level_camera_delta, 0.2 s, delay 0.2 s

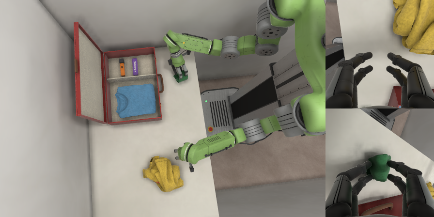R 101 1216 456, 24 87 -42, 43 -49 -76, 36, tips 19 -26 147, 18 26 147, -18 26 147, -18 -26 147. L 113 1146 -15, 0 100 0, -98 0 -20, 33, tips 18 25 147, 18 -25 147, -18 -25 147, -18 25 147. Base. Camera 1257, -1 98 19, 100 1 0

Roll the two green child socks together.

R493489512518500510512t500494500i500506500m500506500r500494500 L500500500500500500501t500499500i500501500m500501500r500500500 B500500500
